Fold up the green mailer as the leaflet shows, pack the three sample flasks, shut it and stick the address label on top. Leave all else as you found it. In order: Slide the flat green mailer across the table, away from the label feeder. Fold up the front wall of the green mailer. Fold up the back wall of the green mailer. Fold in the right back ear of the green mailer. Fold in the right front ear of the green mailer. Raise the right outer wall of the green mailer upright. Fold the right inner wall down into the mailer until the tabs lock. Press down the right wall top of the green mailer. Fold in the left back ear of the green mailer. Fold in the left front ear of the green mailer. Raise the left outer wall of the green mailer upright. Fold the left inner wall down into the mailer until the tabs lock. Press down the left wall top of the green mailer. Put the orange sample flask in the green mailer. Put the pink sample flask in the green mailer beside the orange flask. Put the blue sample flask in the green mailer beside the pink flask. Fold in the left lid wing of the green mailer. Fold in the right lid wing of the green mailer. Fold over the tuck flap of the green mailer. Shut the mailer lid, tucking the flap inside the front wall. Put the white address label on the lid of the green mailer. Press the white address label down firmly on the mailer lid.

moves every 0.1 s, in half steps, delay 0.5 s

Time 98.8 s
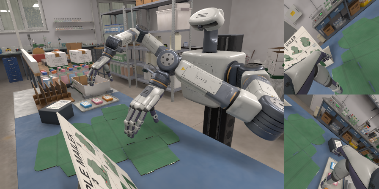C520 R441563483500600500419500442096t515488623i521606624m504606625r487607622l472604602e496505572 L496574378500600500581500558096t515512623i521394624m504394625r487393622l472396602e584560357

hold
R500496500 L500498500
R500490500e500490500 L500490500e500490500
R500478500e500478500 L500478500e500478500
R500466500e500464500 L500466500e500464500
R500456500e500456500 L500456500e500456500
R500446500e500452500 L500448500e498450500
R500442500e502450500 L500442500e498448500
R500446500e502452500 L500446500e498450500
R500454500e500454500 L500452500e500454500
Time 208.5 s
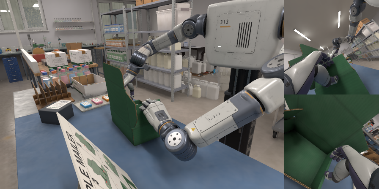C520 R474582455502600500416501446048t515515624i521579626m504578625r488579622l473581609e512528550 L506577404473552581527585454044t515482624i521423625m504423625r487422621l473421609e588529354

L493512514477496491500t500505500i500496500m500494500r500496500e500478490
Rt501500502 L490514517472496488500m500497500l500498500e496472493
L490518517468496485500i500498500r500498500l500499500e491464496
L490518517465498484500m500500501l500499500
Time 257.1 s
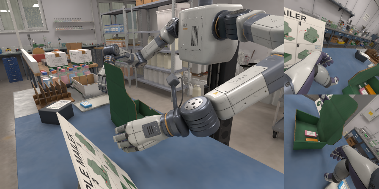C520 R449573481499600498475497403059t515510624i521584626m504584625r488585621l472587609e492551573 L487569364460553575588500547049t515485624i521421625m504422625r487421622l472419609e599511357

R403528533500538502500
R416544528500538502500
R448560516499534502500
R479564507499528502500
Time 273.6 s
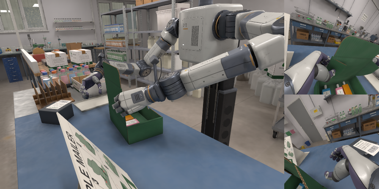C520 R436568453539553424411500454048t515515625i521578626m504578626r488579622l472581609e498563556 L477562403458553574587501549001t515459622i522443624m503442622r488442621l472442609e590506356

R552488477 L500514502495476512500
R547486466 L500512498499490504500
R534484455 L497512497504508493500t497487495m502512493r500506498
R521484452t502503500i500495500m500496500r500495500l500496500 L494512493506522484500
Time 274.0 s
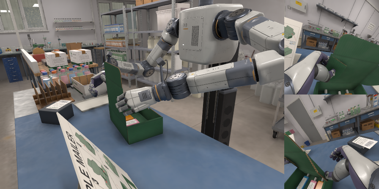C520 R447568459537553424410500456048t515515625i521578626m504578626r488579622l472581609e504566564 L478562404438551559574515565001t515458622i522442624m503442623r488441622l472442609e597519358

R512484454t502507499i500496499m500497499 L492512492509532479500
R503488462t503517498i500492499m500495499r500494500l500494500 L492512494511534479500
R499494471t504527493i500488497m500494498r500496500l500495500 L493512496511534479500
R497498478t504528491i500486497m500493498 L493512498509532479500
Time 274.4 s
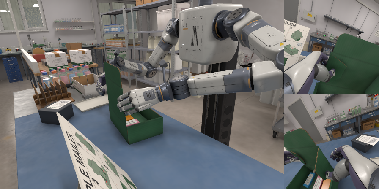C520 R457565455537553424410500456047t513517624i521578626m504578626r488579622l472581609e508568565 L478563404428548550565522573001t514458621i522441625m503441623r488440622l472442609e599527361

R498502482t502512496i500493498m500497499 L495510497506522484500
R496500482t501507499i500489498m500495500r500495500l500495500 Lt497485494
R496500484t500506499i500488498m500495500
R499500486t501508498
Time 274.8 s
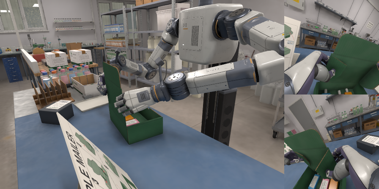C520 R459562447538553424410500456033t514525624i521572625m504573625r488573622l473575609e507569559 L478563404446552566580509559001t515458621i522442624m506442622r487441622l472442609e597519358

R499502486t502513496i499488497m500493499r500494500l500495500
R499502486t502513496m500494499l500495500
R499502486i500489497m500494499r500495500l500495500
R500502484t503513495i500487496m500495499r500496500l500496500
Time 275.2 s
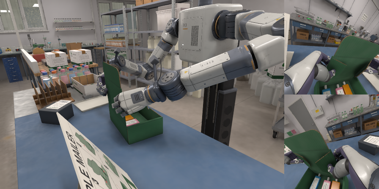C520 R458562444537553424410500456010t515540620i521563623m504567624r488569622l472570610e506569556 L477562403459553574587501548001t515459622i522443624m506443622r487443621l472442609e591507356

R500502484i500486495m500494498r500496500l500496500
R498504482t503515494m500494498 Lt498483493m499509495
Ri499486495m500494498r500495498l500498500
Rt504516493m500494498r500494498
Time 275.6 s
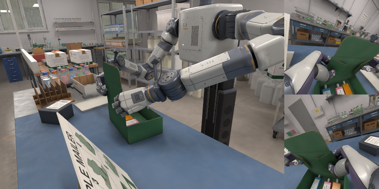C520 R458562443537553424410500456002t514543620i520560623m504561623r488562622l473564610e505569554 L477562403459553574587501548001t515459622i522443624m506443622r487443621l472442609e591507356

L499512504
hold
hold
R500504484501492498500t503511496i501491497m500495498l500499500
